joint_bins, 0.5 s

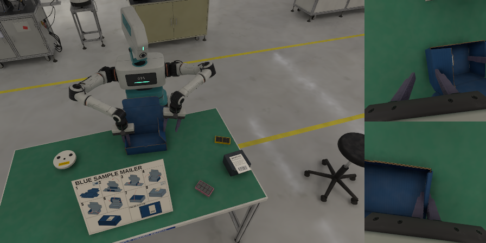R joints 107 28 -111 92 -75 77 60, 488 -124 15, 1 0 -100, 0 -100 0, 9. L joints 120 39 -114 94 -59 76 48, 483 158 107, 0 -21 -98, 2 -98 21, 66. Torso joints 255. Base. Camera 1448 127 1182, -69 8 -72, 12 99 -1

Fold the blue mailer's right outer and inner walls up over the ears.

128 128 128 128 128 128 128 8 118 100 129 123 123 115 149 125 128 128 128 128
